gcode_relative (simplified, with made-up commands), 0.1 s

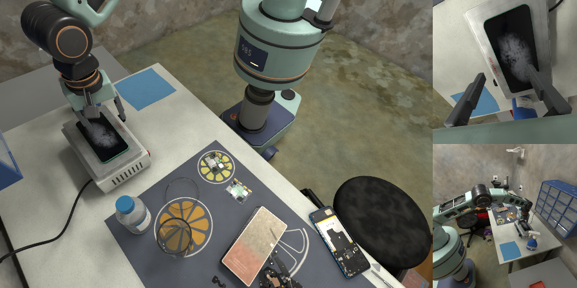R 755 42 122, 0 0 -100, 99 -14 0, 70. Camera 805 465 579, -40 -37 -84, -74 66 7

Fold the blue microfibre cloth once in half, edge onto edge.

G91 G1 X-22.5 Y-5.1 Z-1.4 A0.1 B0.1 C-6.5 S63.6
